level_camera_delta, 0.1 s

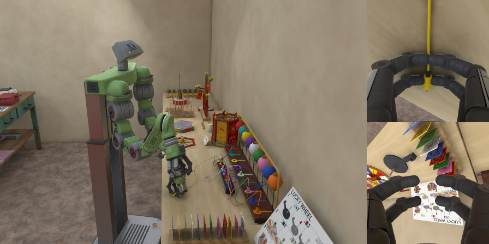R -3 718 1252, 32 85 -41, 51 21 84, 22, tips 18 -19 131, 18 19 130, -18 19 131, -18 -19 131. L -38 1023 1591, 0 100 0, 72 0 -70, 0, tips 18 5 128, 18 -4 129, -18 -11 128, -18 11 128. Base. Camera 1019, 0 34 94, 100 0 0

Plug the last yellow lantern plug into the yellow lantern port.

R500500500500500500499t500500500i500500500m500500500r500499500 L500497500500500500501t500480483i500530471m500531474r500469474 B500500500
